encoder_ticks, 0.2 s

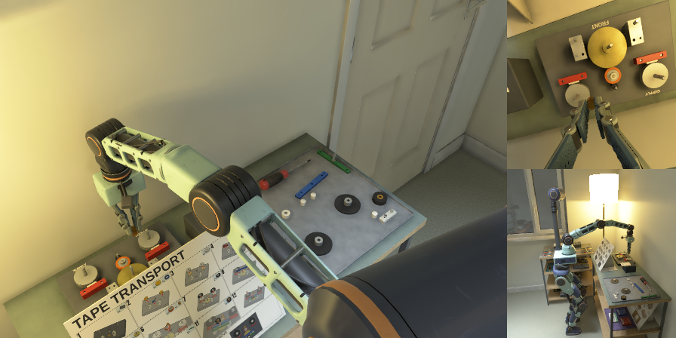R joints -5 63 4 43 -4 73 9, 710 73 133, 1 0 -100, 2 100 0, 12. Torso joints 374. Base. Camera -61 331 1056, 55 -46 -70, -65 -76 0
1995,2768,2097,2542,2000,2881,2152,12,374,0,0,2048

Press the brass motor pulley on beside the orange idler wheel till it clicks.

1997,2767,2097,2542,2001,2881,2150,8,374,0,27,2049
